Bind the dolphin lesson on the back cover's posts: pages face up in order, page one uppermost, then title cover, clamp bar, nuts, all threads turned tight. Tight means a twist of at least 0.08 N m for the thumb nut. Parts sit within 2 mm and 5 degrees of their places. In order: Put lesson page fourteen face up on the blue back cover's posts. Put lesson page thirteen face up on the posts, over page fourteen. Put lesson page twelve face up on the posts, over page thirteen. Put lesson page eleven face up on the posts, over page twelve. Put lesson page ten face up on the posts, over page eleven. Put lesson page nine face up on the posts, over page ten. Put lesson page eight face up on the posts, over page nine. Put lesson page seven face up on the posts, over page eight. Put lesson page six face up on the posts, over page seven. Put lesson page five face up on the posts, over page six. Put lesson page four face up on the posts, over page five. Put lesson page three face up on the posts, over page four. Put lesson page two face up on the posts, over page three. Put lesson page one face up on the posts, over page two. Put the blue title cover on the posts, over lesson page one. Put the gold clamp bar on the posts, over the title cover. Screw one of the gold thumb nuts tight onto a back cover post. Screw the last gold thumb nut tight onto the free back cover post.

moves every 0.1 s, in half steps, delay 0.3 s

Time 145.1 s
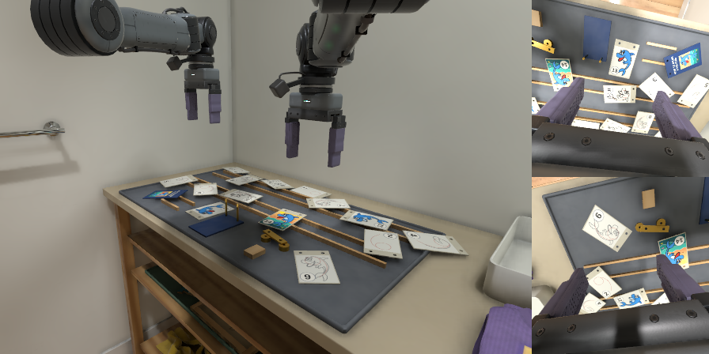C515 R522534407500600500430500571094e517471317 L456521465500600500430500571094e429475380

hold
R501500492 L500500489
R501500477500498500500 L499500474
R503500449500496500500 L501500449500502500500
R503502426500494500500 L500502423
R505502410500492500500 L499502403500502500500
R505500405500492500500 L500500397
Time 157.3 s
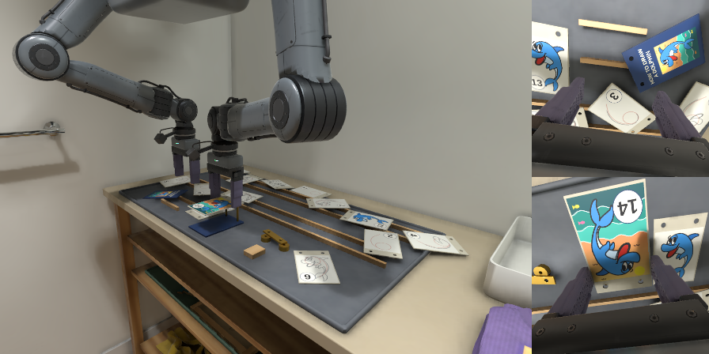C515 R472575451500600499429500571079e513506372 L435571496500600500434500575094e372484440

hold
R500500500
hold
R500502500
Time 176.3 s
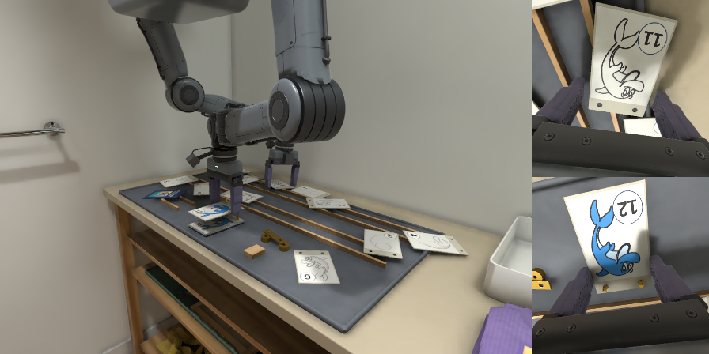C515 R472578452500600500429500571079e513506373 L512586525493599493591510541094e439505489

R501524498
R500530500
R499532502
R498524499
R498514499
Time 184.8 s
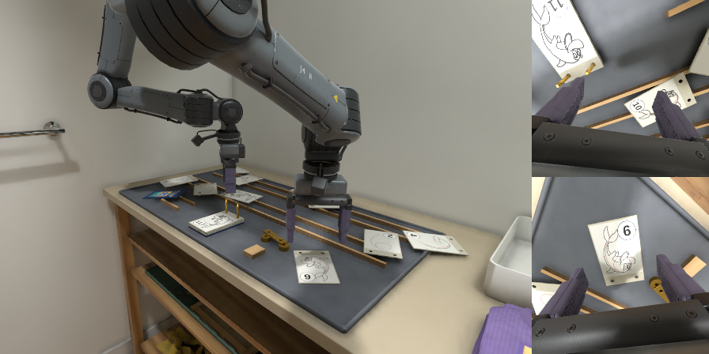C515 R525572396500600500400500501094e481479332 L472570477500600500494500600094e385503481

L499510573502558501500
L502506556500544500500
L501502535500528500500
L500500515
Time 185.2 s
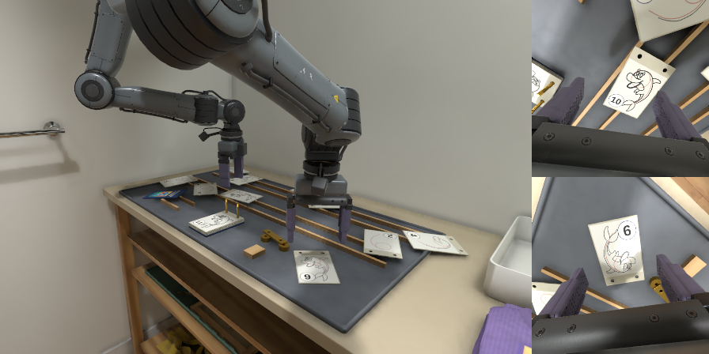C515 R524572396500600500400500501094e481479332 L472572494500600500542500591094e387503471

L500500506503502499500
hold
L500500500500500500500
hold
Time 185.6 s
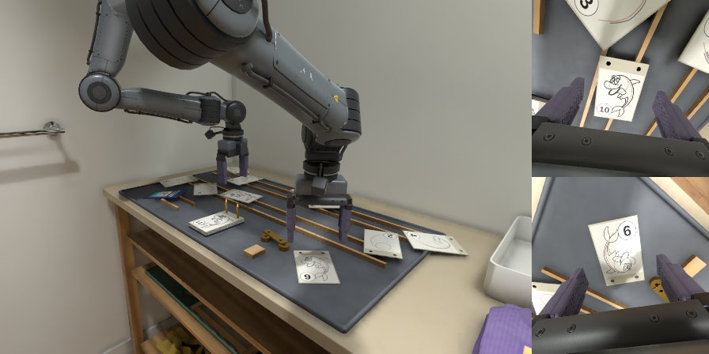C515 R524572396500600500400500501094e481479332 L472573501500600500558500582094e389503469

hold
L500514500
L500528500
L501536498
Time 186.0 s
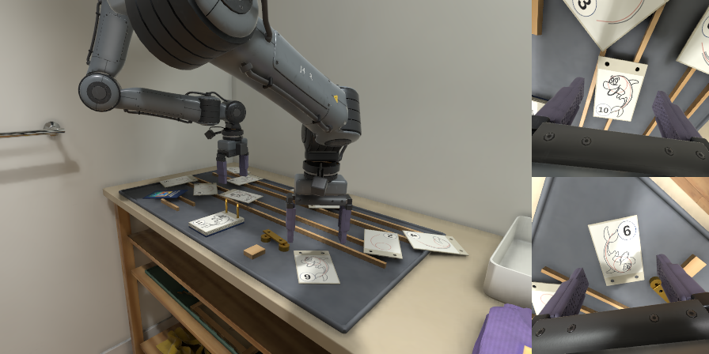C515 R524572396500600500400500501094e481479332 L472573501500600500558500582094e389503469

L501538498
L500536500e514504491
L500530500
L500520500
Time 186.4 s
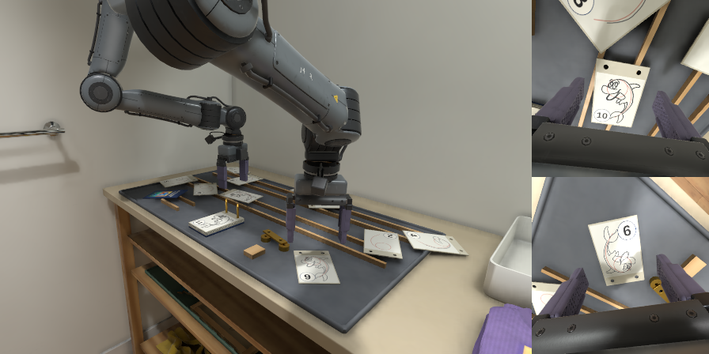C515 R524572396500600500400500501094e481479332 L472580501500600500558500582094e391504468

L499514502
hold
L501502498
L501500498500500500477
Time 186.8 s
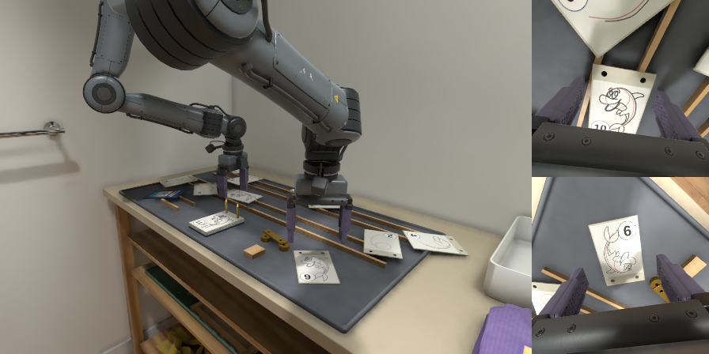C515 R524572396500600500400500501094e481479332 L472585501500600500558500582094e393505467

hold
hold
hold
hold
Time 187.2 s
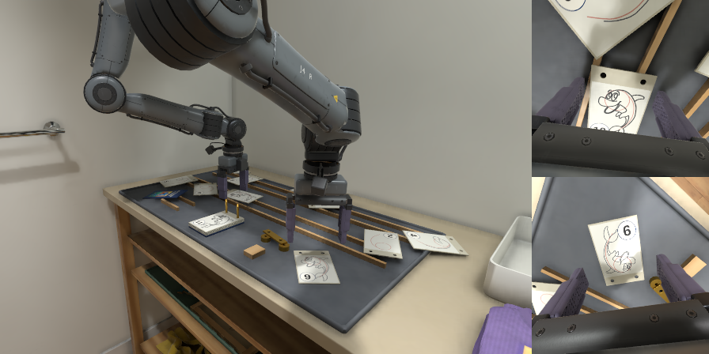C515 R524572396500600500400500501094e481479332 L472585501500600500558500582092e393505467

hold
hold
hold
L500484500
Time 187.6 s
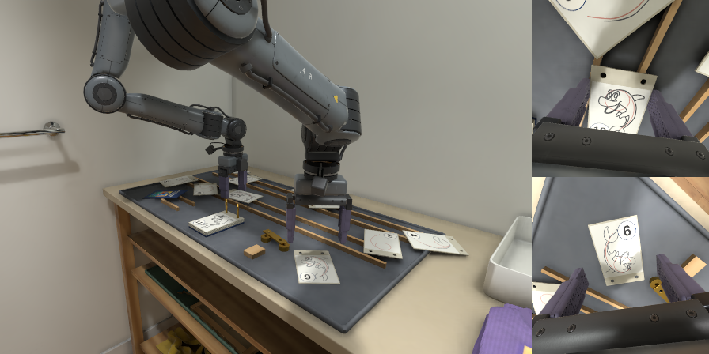C515 R524572396500600500400500501094e481479332 L472585501500600500558500582079e393505467

L500466500
L498442495500504500500
L497426486500512500500
L496446466500532500500
L495476447499552502500
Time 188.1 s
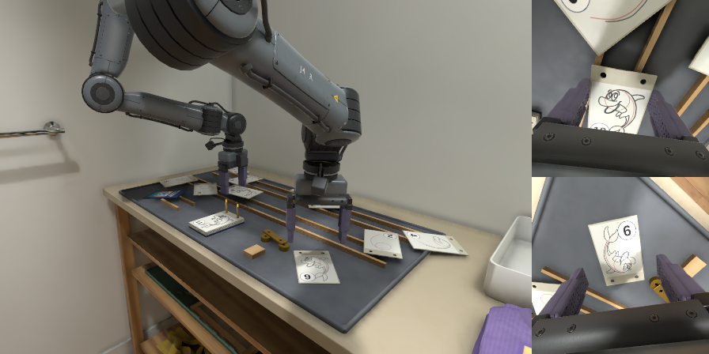C515 R524572396500600500400500501094e481479332 L472576500500600500560500580079e390504468

L493492435499560502500
L495496436500560500500
L494500438498560499500
L495500436498560499500
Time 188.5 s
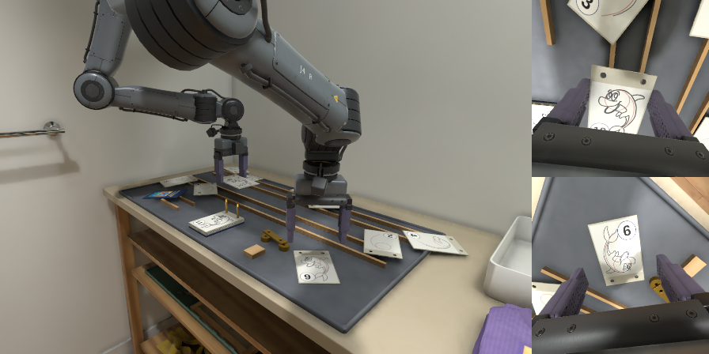C515 R524572396500600500400500501094e481479332 L471570488499600501586500551079e383502474

L494500433498560499500
L492502437500560500500
L493502435500560500500
L493504435498560499500
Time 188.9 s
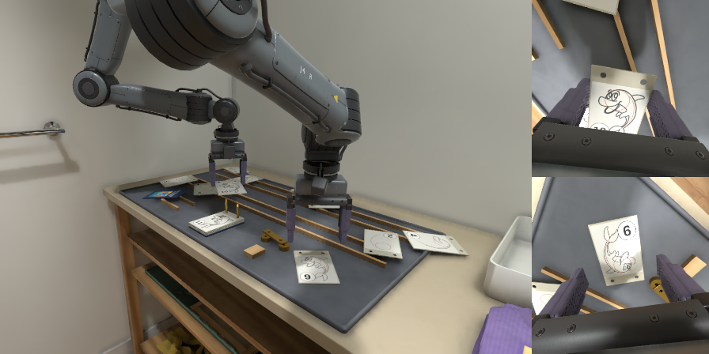C515 R524572396500600500400500501094e481479332 L470570474500600500600500507079e381501482

L493506435498560499500
L493506435500558500500
L494506440500558500500
L495504442499554502500
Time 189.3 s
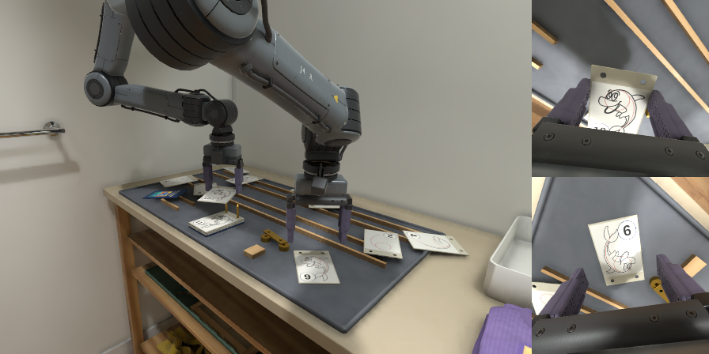C515 R524572396500600500400500501094e481479332 L468571461500600500594500466079e384502491

L496502455499542502500
L498500471498526499500
L498500489498512499500
hold
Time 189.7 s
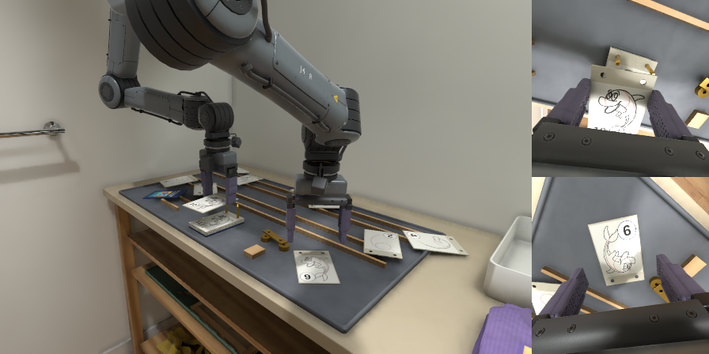C515 R524572396500600500400500501094e481479332 L467572449500600501573501432079e391504494

L501500498
hold
hold
hold
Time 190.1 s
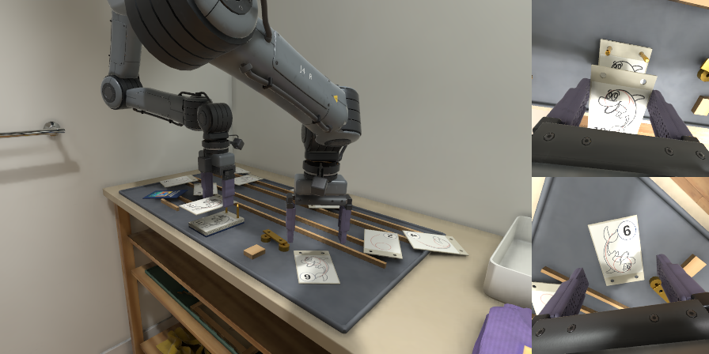C515 R524572396500600500400500501094e481479332 L467572447500600500569500428079e392504494

R501510509 L509500510
R502522518 L517500517
R503528525 L519504518
R502532529 L516506515
R502536527 L509508510
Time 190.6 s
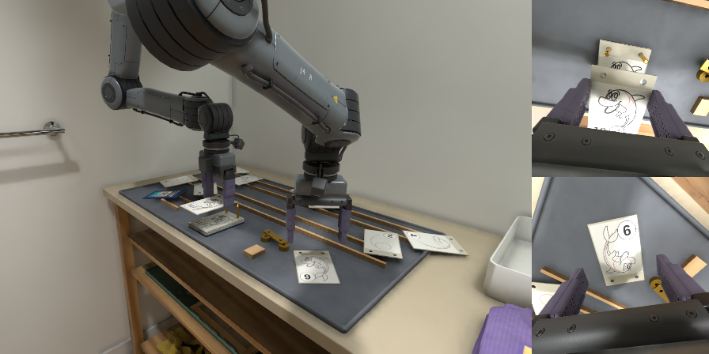C515 R524574397499600500400499501094e483481333 L468572449500600500570500428079e392504493

R502538522 L505508504
R500536515 L502510501
R502532507 L500512500
R501524503 L500516500
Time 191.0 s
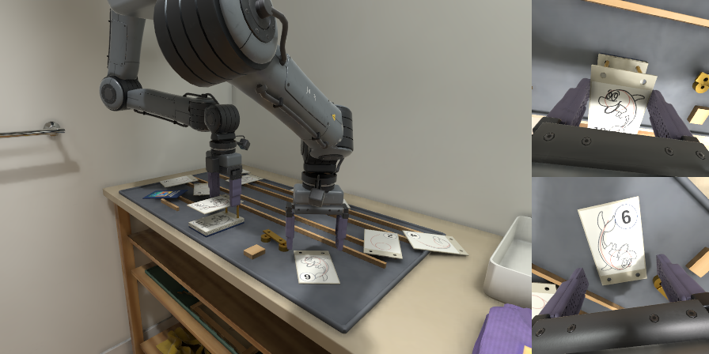C515 R525582403499600500400499501094e488485335 L471573451500600500570500428079e393505492

R500516500 L500518500
L500512500
hold
L500500500
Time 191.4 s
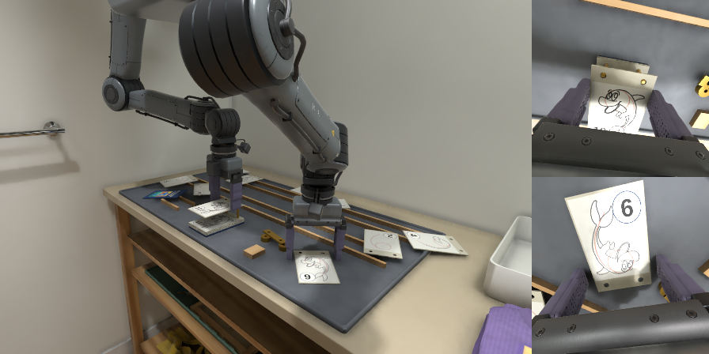C515 R525588405500600500400500501093e491487336 L471577451500600500570500428079e394505493

hold
L500502500
L500510500
L500518500
L500526500
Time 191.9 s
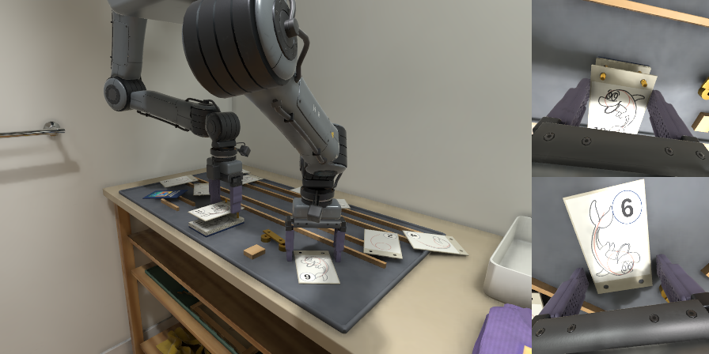C515 R525588405500600500400500501093e492487336 L471578451500600500570500428079e394505494

L500528500e506500502
L500520500
L499512497
hold
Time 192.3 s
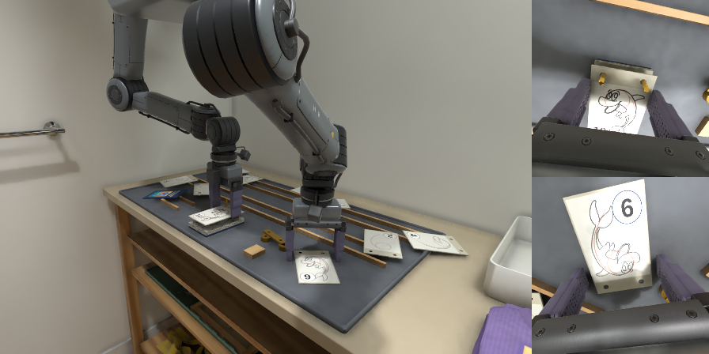C515 R525588405500600500400500501093e492487336 L471583452500600500570500428079e396505495

hold
hold
R500502500500500500477 L500500500500500500510
L500500500500500500508
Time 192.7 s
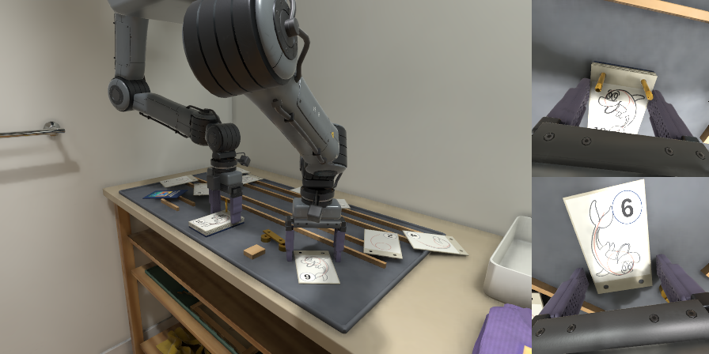C515 R525588405500600500400500501094e492487336 L471585451500600500570500428079e397505495

hold
hold
hold
hold
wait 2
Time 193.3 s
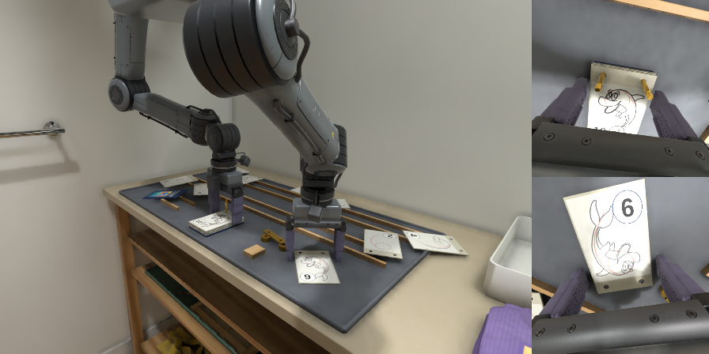C515 R525588405500600500400500501080e492487336 L471585451500600500570500428087e397505495

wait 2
R501488498 L500484500
R500468500 L501464503
R497438501 L501444509
R497420507 L503434525500500500507
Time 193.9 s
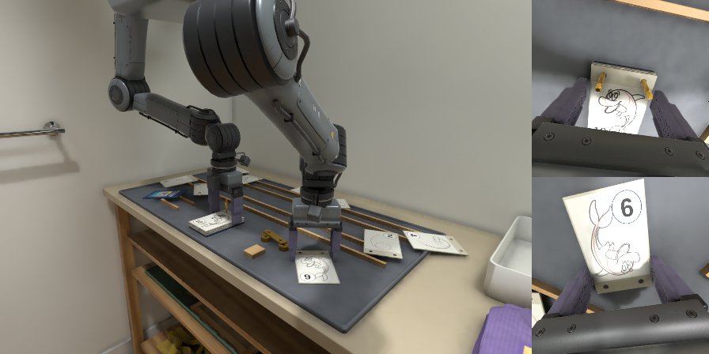C515 R525586405500600500400500501079e491486336 L471582451500600500570500428087e396505495

R489434534499510502500 L508450557
R478458567500520500500 L513476589
R468478588498526499500 L515492605502500501500
R459492587498530499500 L516498601
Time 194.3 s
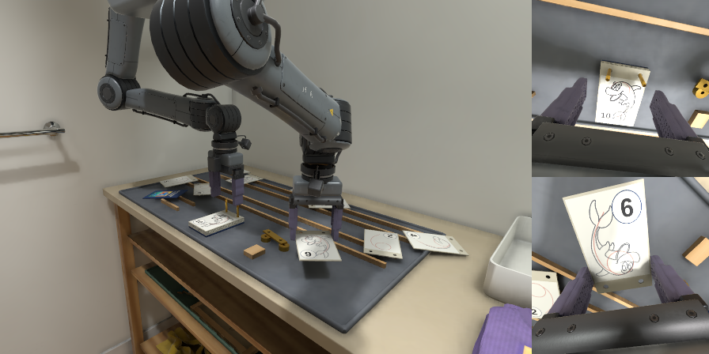C515 R524573407500600500400500504079e481486339 L472571457501600499570499428087e389504489

R446498582502532501500 L517500599
R432500574502532501500 L516502603
R423502566500530500500 L514502602
R418502556500530500500 L514500602
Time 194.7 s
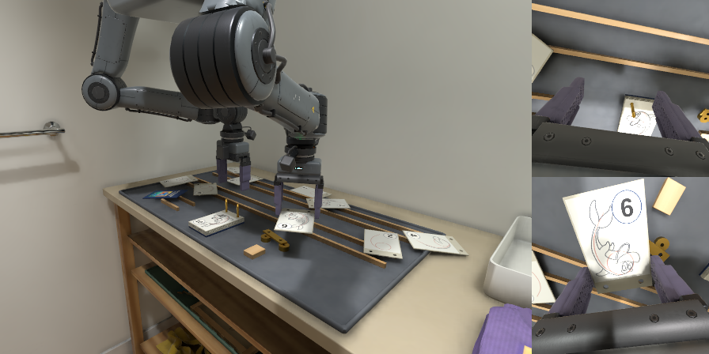C515 R514570427500600500404500527079e491492343 L475570480500600500569500428094e388504476

R410502544501530503500 L516500603
R403504535501528503500 L516502603
R401506528501526503500 L514504600
R401506522502526501500 L514506600502498501500
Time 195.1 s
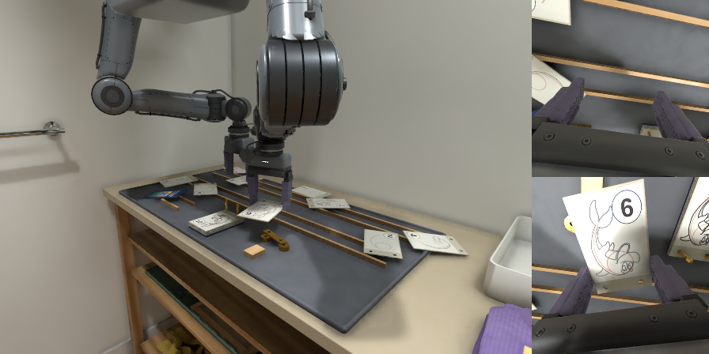C515 R493570440500600500414500551079e510498351 L479570506500600500569500428094e399506469

R401504513500524500500 L514506600
R407502507499520502500 L516506603
R428500504499516502500 L515504598
R454500501499510502500 L513504589e538498551
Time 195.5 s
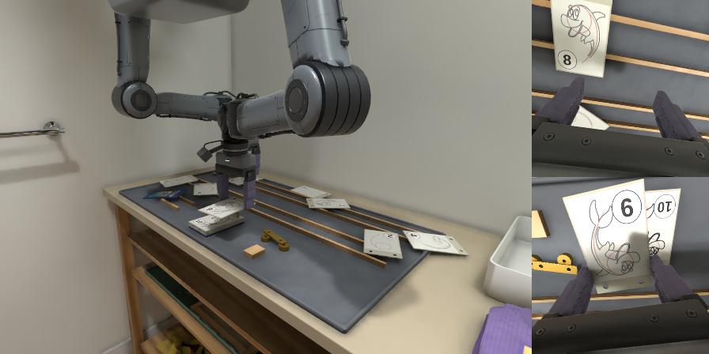C515 R472572444501600500426501567079e520503366 L482572529500600500570500429094e412509475

R478500500 L510502568e525496540
L507500542e517496528
L503500520
hold
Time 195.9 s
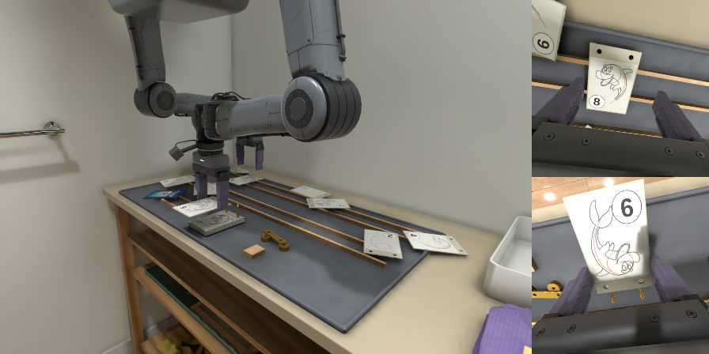C515 R463572444500600500430500572079e518505373 L484572545500600500570500429094e421508486

hold
hold
R518500515 L500516500
R535500531 L498530499
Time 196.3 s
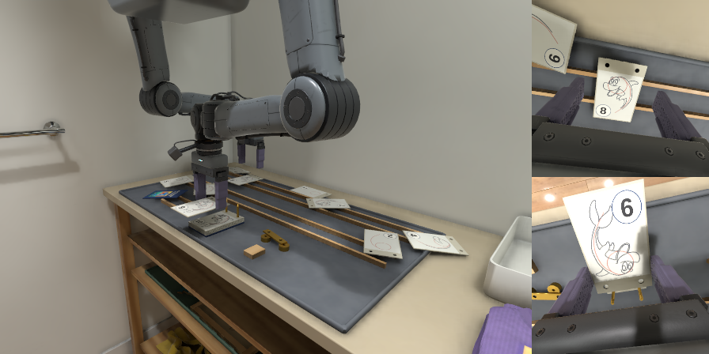C515 R463572444500600500430500572079e518505373 L484572548500600500570500429094e422508488

R538504534 L498536499
R533508530 L499540497
R521508519501502498500 L498536499
R507506509 L498530499
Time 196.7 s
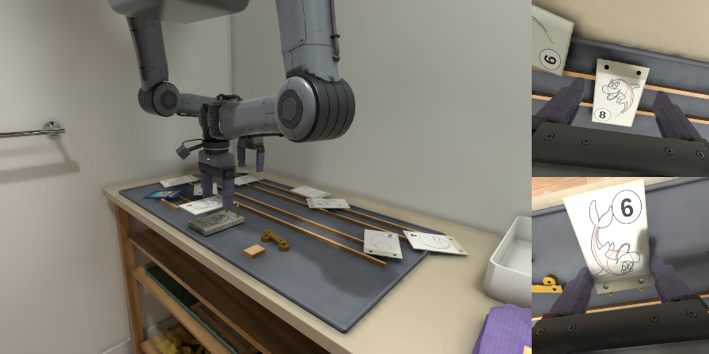C515 R469572449499600500430500571079e515505372 L484578548500600500570500429094e420508491

R501510503 L500522500
R500514500 L500514500
R500516500 L500506500
R500518500 L500502500
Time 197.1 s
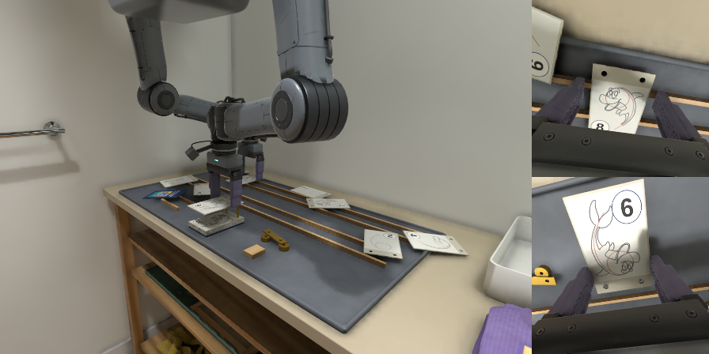C515 R472575452500600500431500572079e514506373 L484585548500600500570500429094e418507494

R501512498
hold
hold
R500500500
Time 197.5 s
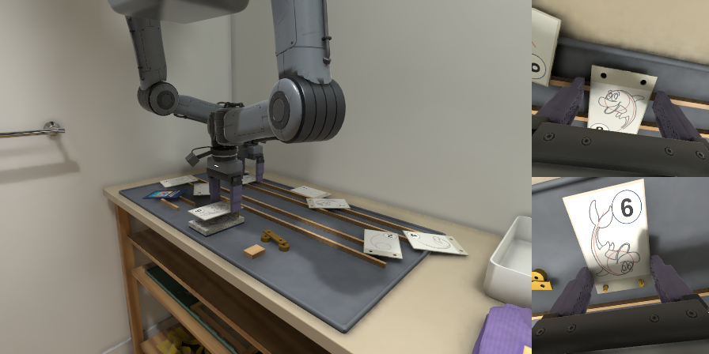C515 R472577452500600500431500572079e513506373 L484585548500600500570500429094e418507495

R500502500
R500508500
R500518500
R500524500
R500524500
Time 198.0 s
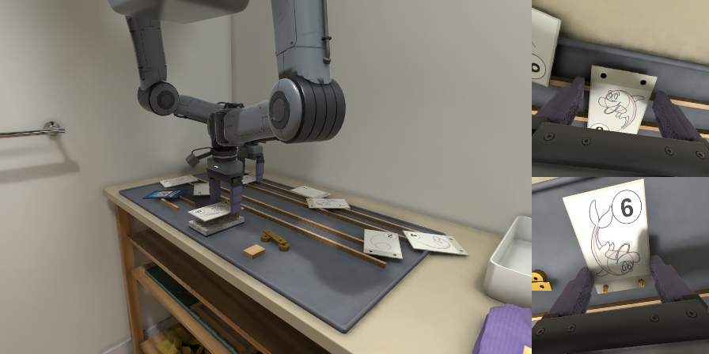C515 R472578452500600500431500572079e513506373 L484585548500600500570500429094e418507495

R500518500
R500510500
R500506500
hold
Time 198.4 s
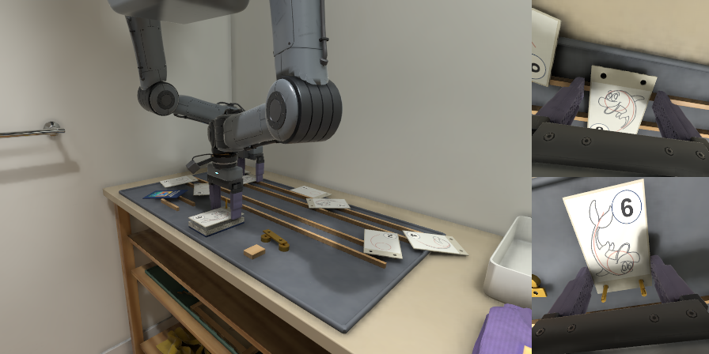C515 R472583452500600500431500572079e512506373 L484585548500600500570500429094e418507495

hold
R498500499500500500510 L498502499500500500477
R500500500500500500508
hold
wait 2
